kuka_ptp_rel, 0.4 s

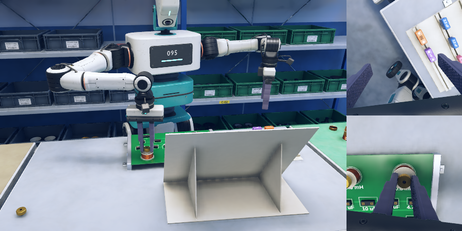R joints 84 52 -87 116 -93 90 88, 404 -212 885, -1 0 -100, -42 -91 0, 25. L joints 114 88 -104 124 -84 98 -90, 330 390 957, 0 0 -100, 80 -60 -1, 128. Torso joints 339. Base. Camera 1311 -487 1423, -85 36 -40, 39 92 0

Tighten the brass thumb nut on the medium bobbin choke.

R: PTP_REL {A1 0.00, A2 -0.02, A3 0.00, A4 -0.03, A5 -0.01, A6 0.01, A7 0.06}
R: GRIP(40.3)
